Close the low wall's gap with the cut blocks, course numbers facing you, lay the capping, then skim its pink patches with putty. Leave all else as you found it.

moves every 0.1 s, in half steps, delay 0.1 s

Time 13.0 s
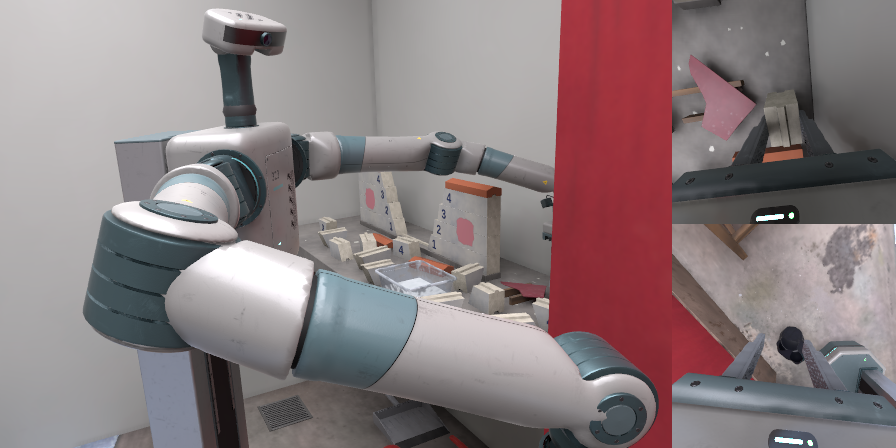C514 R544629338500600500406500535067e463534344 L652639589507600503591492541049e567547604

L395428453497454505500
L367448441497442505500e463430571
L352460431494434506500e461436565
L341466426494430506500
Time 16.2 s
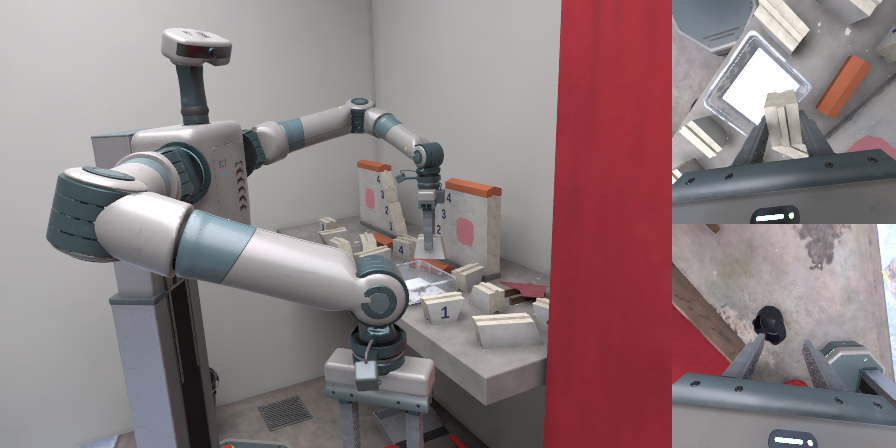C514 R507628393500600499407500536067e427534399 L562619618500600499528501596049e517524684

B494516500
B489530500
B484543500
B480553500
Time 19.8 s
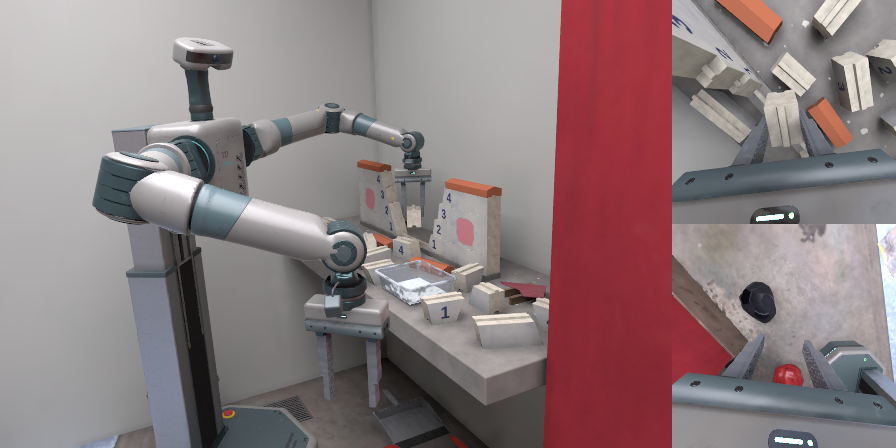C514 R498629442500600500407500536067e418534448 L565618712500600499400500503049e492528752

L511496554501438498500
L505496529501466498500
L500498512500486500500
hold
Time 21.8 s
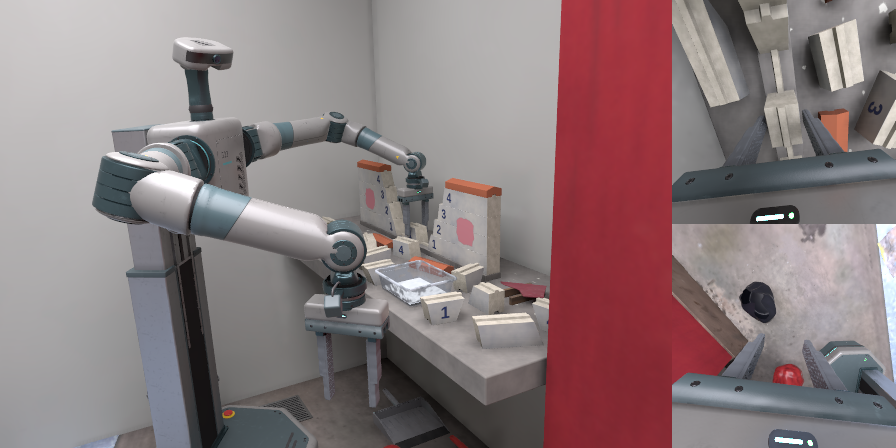C514 R498629442500600500407500536067e418534448 L568638722500600500408500460064e495536750

hold
L499494502
L497480501
L498458499501500498504
L495420490
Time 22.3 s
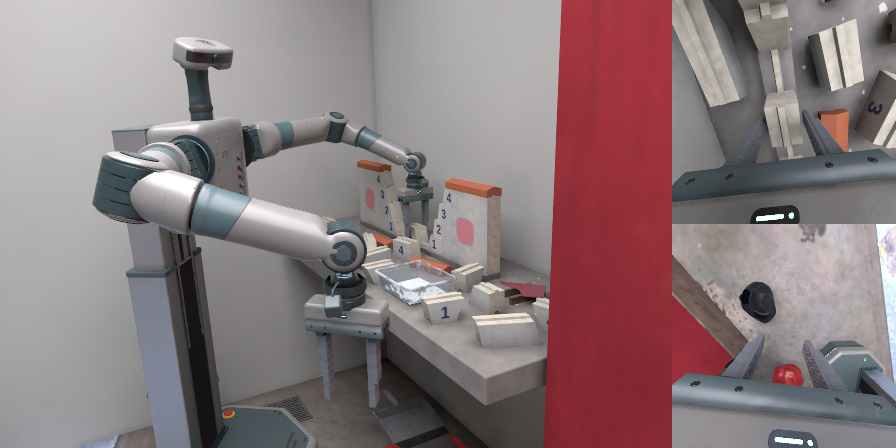C514 R498629442500600500407500536067e418534448 L568638722499600500408499460064e495536750

L492390476500502500500
L483386440500506500500
L473404400500508500500
L467440364500512500500e527460468
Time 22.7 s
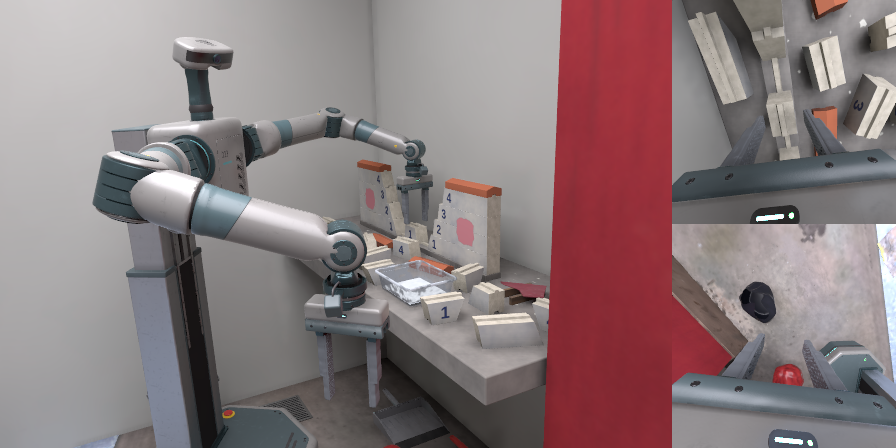C514 R498629442500600500407500536067e418534448 L567625719500600500408500460068e492531752

L462468342500514500500
L459486332501514503500
L456494329499516502500
L455496328499526502500
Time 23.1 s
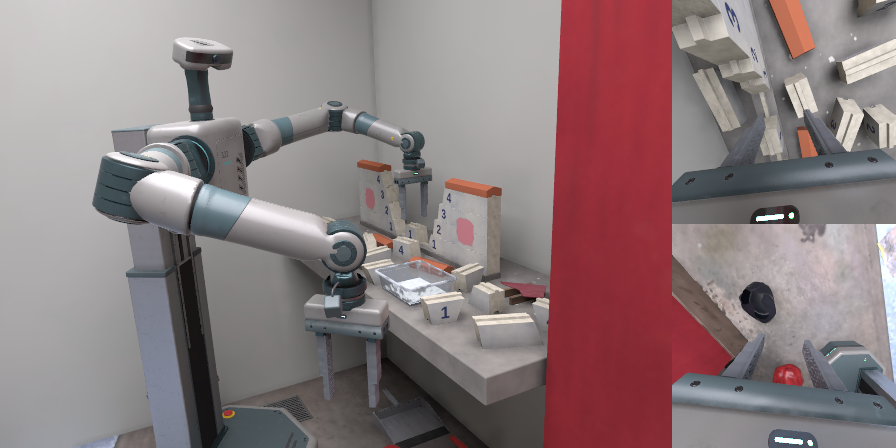C514 R498629442500600500407500536067e418534448 L562617697501600501406501467068e497526747

L457498331499542502500e566482414
L463498352499572502500
L469500379499600502500
L478500418497620501500
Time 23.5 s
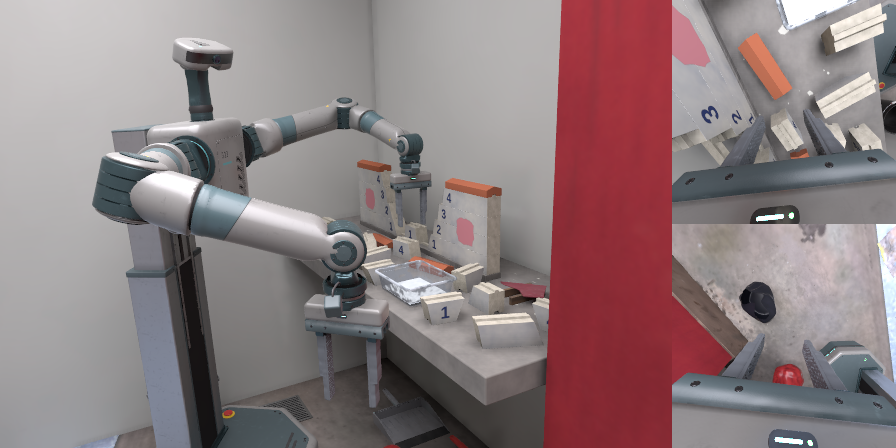C514 R498629442500600500407500536067e418534448 L557617671500600501401500485068e507523735

L485500448497630501500e521506471
L492500464498636499500e517508477
L498502458498636499500e521504466
L501506427498626499500
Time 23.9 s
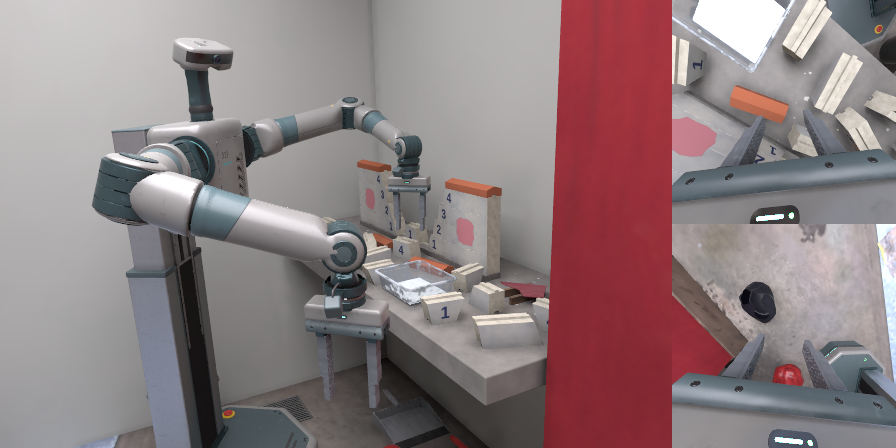C514 R498629442500600500407500536067e417534448 L554617660500600501412500548068e511523729

L502512391500608500500
L505516357500578500500
L505520338500550500500
L507520327498530499500
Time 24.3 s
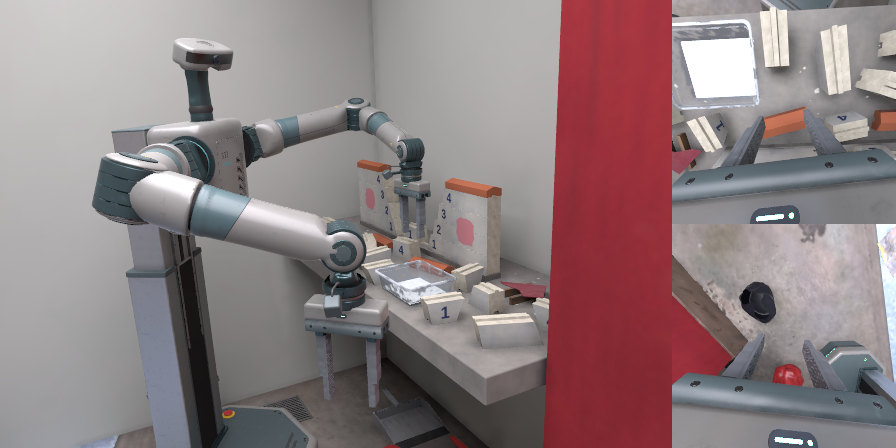C514 R498629442500600500407500536067e417534448 L555619646500600501455499589068e517524718

L503520325498518499500e551520339
L504518323498512499500e541520337
L504518323498508499500e533522327
L504520323498508499500
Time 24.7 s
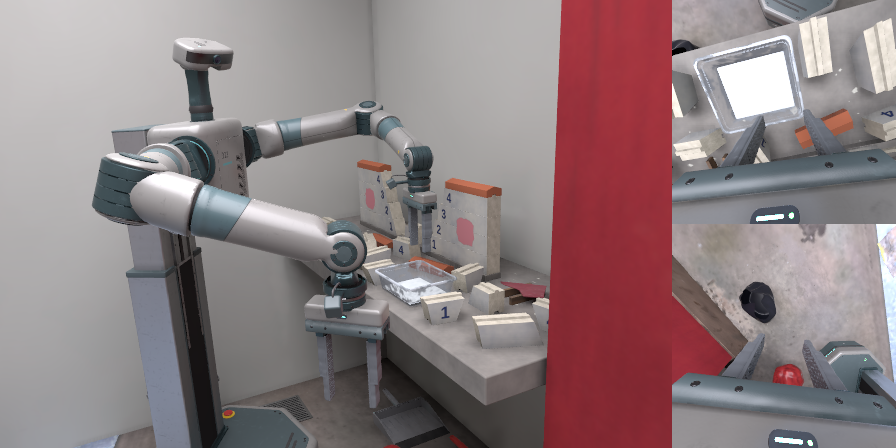C514 R498629441500600500407500536067e417534448 L556622620500600501468499595068e526527695

L504520323498508499500
L504520323498510499500
L504518323498510499500
L504518328498508499500
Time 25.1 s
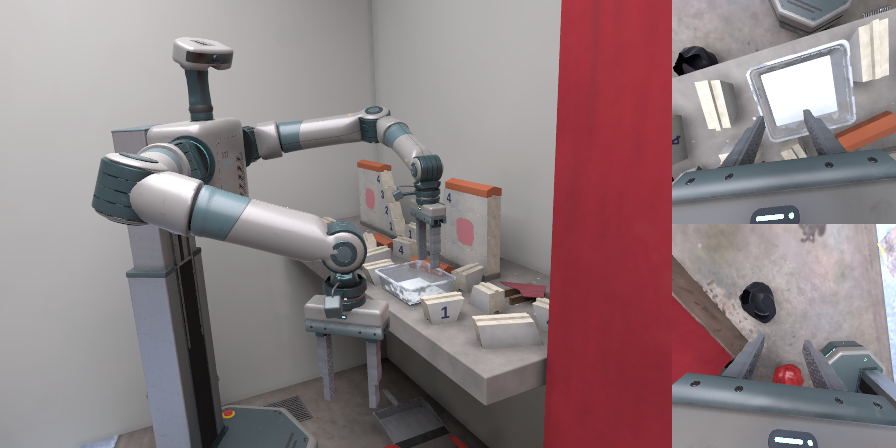C514 R498629441500600500407500536067e417534448 L558625593500600501472499596068e529532669

L503516337498508499500
L501514366
L502510402499506497500
L503504443
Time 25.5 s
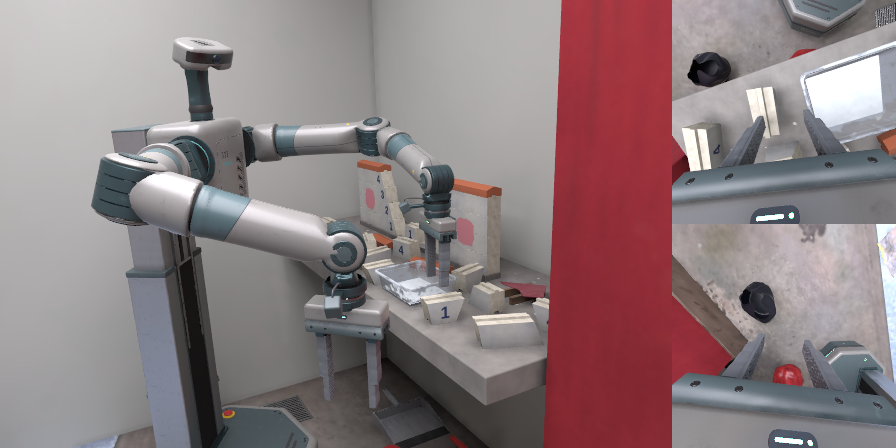C514 R498629441500600500407500536067e417534448 L559628567499600501477499597068e525539642

hold
L500498493
L498498499498500499500
hold
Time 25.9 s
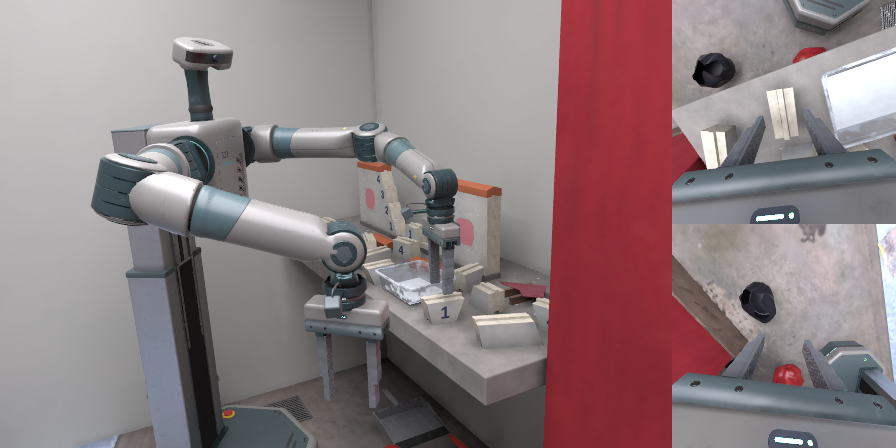C514 R498629442500600500407500536067e417534448 L559629560500600501478499598068e523541634

hold
L499510502
L498526503
L498552503
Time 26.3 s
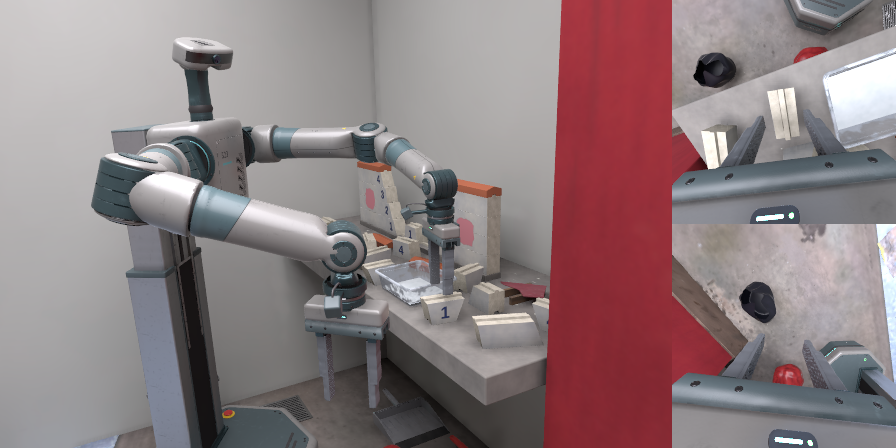C514 R498629441500600500407500536067e417534448 L559630560500600500478500598068e523541634

L499570502
L497570501
L497558501498500499500
L498536503
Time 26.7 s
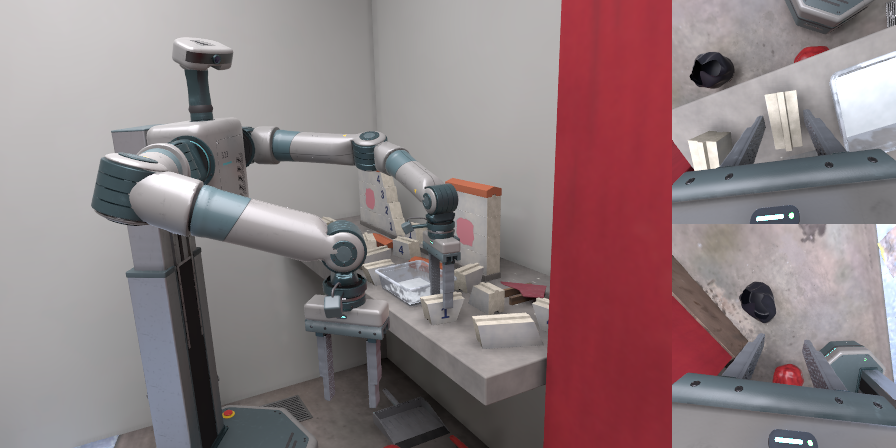C514 R498629441500600500407500536067e417534448 L559640559500600500478500598068e522547633

L498518503498500499460
L498506503500500500460
L498500503500500500460
L498500503500500500490
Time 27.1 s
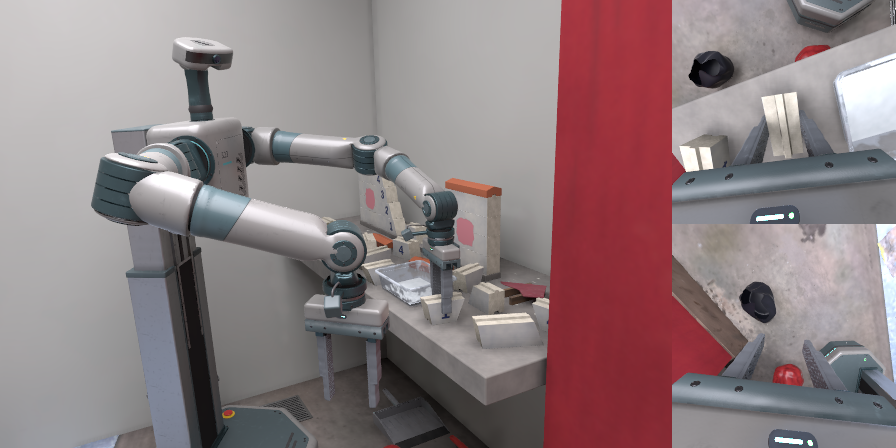C514 R498629442500600500407500536067e417534448 L559643559500600500478500598049e522550633

L498500503500500500490
L498498503500500500490
L498496503
L498480503
L497458505
L496416514500502500500
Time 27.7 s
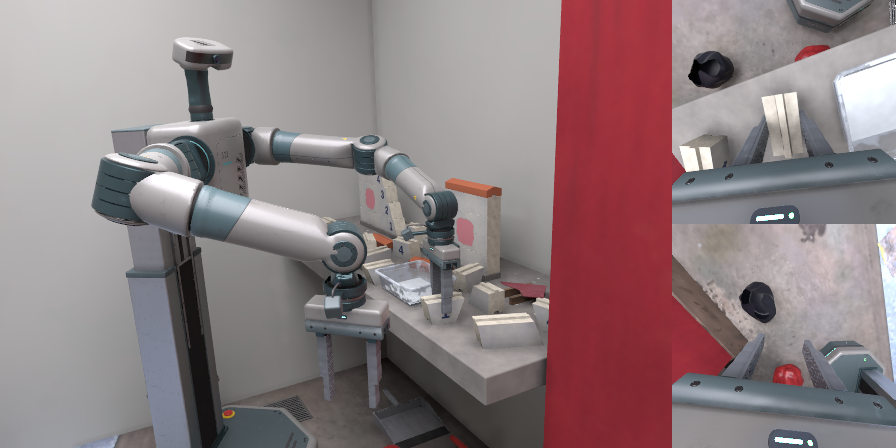C514 R498629441500600500407500536067e417534448 L559642560500600500478500598049e522550633

L494386532500508500500
L493380571500520500500
L488400610500532500500
L486434647499542502500e532438652
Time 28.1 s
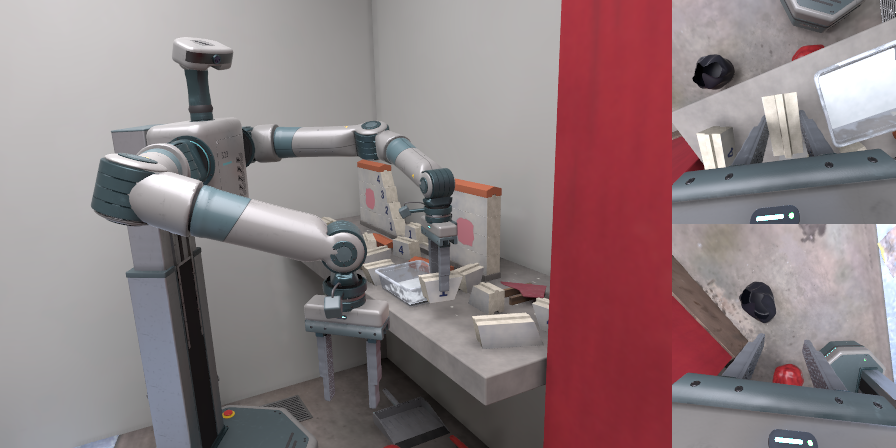C514 R498629441500600500407500536067e417534448 L559627565501600500484500599049e524540639

L484462669499548502500e525454671
L482482683501552503500e516468670
L480490686502554501500
L480492686502554501500
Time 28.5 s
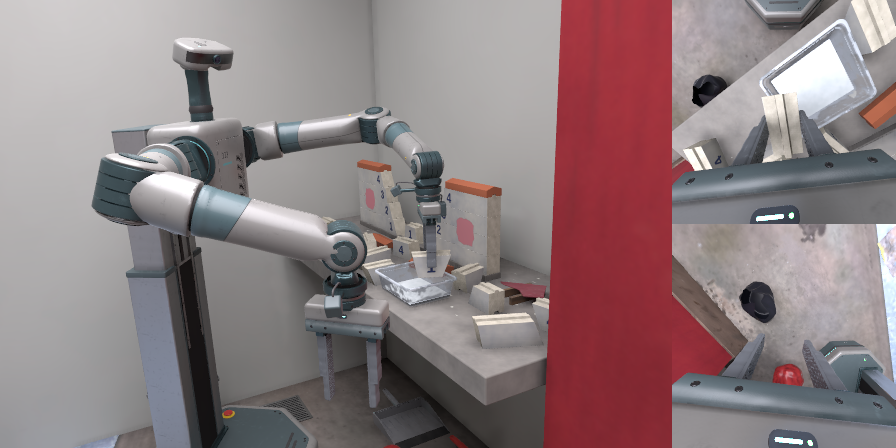C514 R498629442500600500407500536067e417534448 L557621589501600499508501600049e529531664

L480494686502554501500
L480496686502556501500
L480496686501556503500
L480494686500554500500e453496662
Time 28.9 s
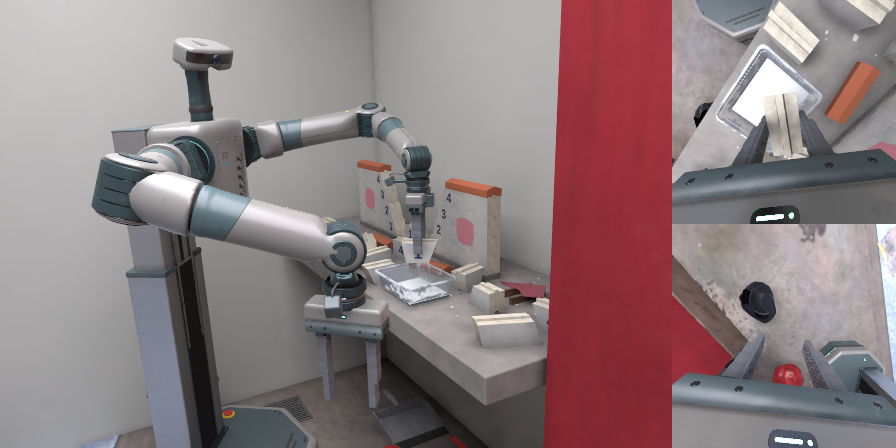C514 R498629442500600500407500536067e417534448 L554620617501600500536500593049e527528691

L480494686500554500500e443496658
L481494684500554500500
L481494684502554501500
L481494684502554501500
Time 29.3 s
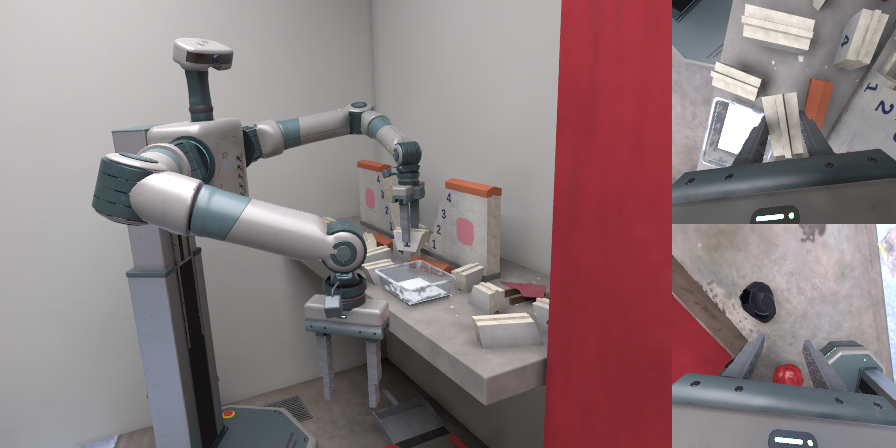C514 R498629442500600500407500536067e417534448 L551620645501600499561500579049e518528717

L484494684502554501500
L496494684502552501500e409510622
L514494681500550500500e414508604
L545496670500542500500
